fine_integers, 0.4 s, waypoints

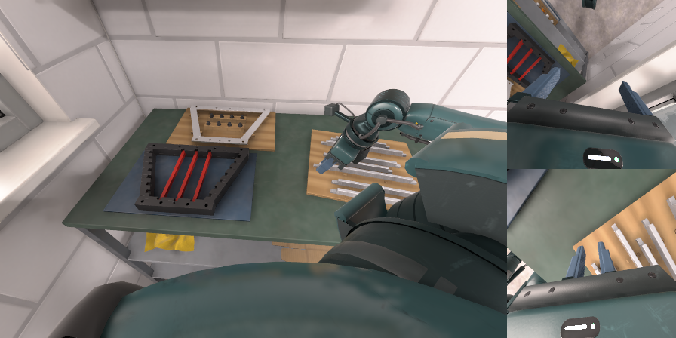R 290 -421 82, 33 9 -94, 31 -95 1, 24. L 398 213 312, 0 0 -100, 0 100 0, 110. Base. Head -35 47. Camera 94 -46 471, 56 -39 -73, -57 -82 0
29023,-42052,8200,-30149,-4874,-5358,2387,39821,21334,31178,2,-31410,31,11000,0,0,0,-6116,8201

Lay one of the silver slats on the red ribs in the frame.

18297,-50573,8089,-28037,-10478,-4930,2387,39824,21333,31147,6,-31414,17,11000,3,-2,1,-6109,8201
